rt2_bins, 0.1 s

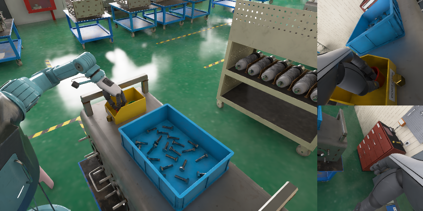R 373 -330 1129, 0 0 -100, 100 0 0, 96, tips 15 -12 123, 21 106 124, 4 106 125. L 380 421 867, 10 -2 -99, -98 17 -10, 1, tips 15 -37 124, 21 -53 125, 4 -54 126. Camera 675 -197 1408, -14 77 -63, 99 17 -1

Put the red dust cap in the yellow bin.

0 128 128 128 128 128 128 0 128 128 128 128 128 128 128 128 128 128 128 127 128 128 128 255 128 128 128 128 128 128 128 128 128
